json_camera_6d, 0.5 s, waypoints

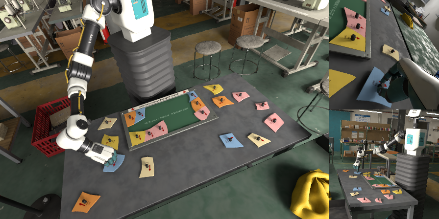R -248 237 797, 13 68 72, 98 4 -21, 1, tips 15 34 124, 16 58 126, 6 44 71, -10 40 62, -22 39 56. Base. Camera 737, -13 -68 -72
{"arm": {"position": [-0.248, 0.237, 0.797], "rotation": [0.170, -0.731, 0.661, 0.977, 0.040, -0.207], "gripper": 0.001, "thumb": [0.015, 0.034, 0.124], "index": [0.016, 0.058, 0.126], "middle": [0.006, 0.044, 0.071], "ring": [-0.010, 0.040, 0.062], "little": [-0.022, 0.039, 0.056]}, "base": [0.000, 0.000, 0.000]}

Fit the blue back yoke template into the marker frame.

{"arm": {"position": [-0.253, 0.209, 0.769], "rotation": [0.170, -0.732, 0.660, 0.977, 0.039, -0.208], "gripper": 0.000, "thumb": [0.016, 0.041, 0.122], "index": [0.017, 0.050, 0.124], "middle": [0.006, 0.044, 0.065], "ring": [-0.010, 0.041, 0.059], "little": [-0.021, 0.040, 0.053]}, "base": [0.000, 0.000, 0.000]}
